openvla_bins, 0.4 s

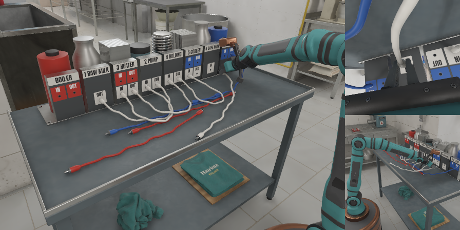R 269 -230 1359, -38 15 91, -88 23 -41, 16. Camera 568, 2 -86 -51

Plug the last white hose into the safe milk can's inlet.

114 121 166 127 108 118 1
